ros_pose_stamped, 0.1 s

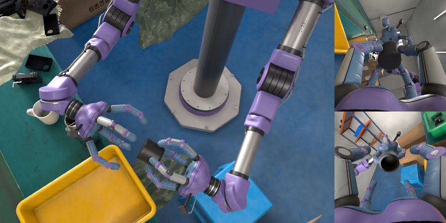R 692 -138 328, 16 97 -19, 0 -19 -98, 144, tips 0 -81 179, 82 0 179, 0 82 179, -81 0 179. L 701 -44 311, -12 -98 18, 54 8 83, 65, tips 0 41 177, 44 0 178, 0 -43 178, -42 0 178. Camera 879 55 1289, -32 -11 -94, -34 94 0
right_pose: {position: {x: 0.6915, y: -0.1381, z: 0.3284}, orientation: {x: -0.770, y: 0.050, z: -0.063, w: 0.633}}
right_gripper: {position: 0.1436}
right_thumb: {thumb_x: 0.0000, thumb_y: -0.0813, thumb_z: 0.1790}
right_index: {index_x: 0.0820, index_y: 0.0000, index_z: 0.1785}
right_middle: {middle_x: 0.0002, middle_y: 0.0820, middle_z: 0.1790}
right_ring: {ring_x: -0.0813, ring_y: -0.0002, ring_z: 0.1789}
left_pose: {position: {x: 0.7008, y: -0.0435, z: 0.3112}, orientation: {x: 0.627, y: 0.138, z: -0.257, w: 0.723}}
left_gripper: {position: 0.0649}
left_thumb: {thumb_x: 0.0000, thumb_y: 0.0413, thumb_z: 0.1773}
left_index: {index_x: 0.0436, index_y: 0.0000, index_z: 0.1783}
left_middle: {middle_x: 0.0000, middle_y: -0.0432, middle_z: 0.1782}
left_ring: {ring_x: -0.0420, ring_y: -0.0002, ring_z: 0.1783}

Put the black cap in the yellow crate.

right_pose: {position: {x: 0.6875, y: -0.1355, z: 0.3259}, orientation: {x: -0.765, y: 0.042, z: -0.049, w: 0.641}}
right_thumb: {thumb_x: 0.0000, thumb_y: -0.0816, thumb_z: 0.1792}
right_index: {index_x: 0.0823, index_y: 0.0000, index_z: 0.1787}
right_middle: {middle_x: 0.0002, middle_y: 0.0820, middle_z: 0.1791}
right_ring: {ring_x: -0.0819, ring_y: 0.0001, ring_z: 0.1783}
left_pose: {position: {x: 0.7007, y: -0.0434, z: 0.3114}, orientation: {x: 0.627, y: 0.138, z: -0.257, w: 0.723}}
left_gripper: {position: 0.0494}
left_thumb: {thumb_x: 0.0000, thumb_y: 0.0178, thumb_z: 0.1667}
left_index: {index_x: 0.0005, index_y: -0.0024, index_z: 0.1552}
left_middle: {middle_x: -0.0009, middle_y: 0.0003, middle_z: 0.1547}
left_ring: {ring_x: 0.0028, ring_y: -0.0054, ring_z: 0.1520}
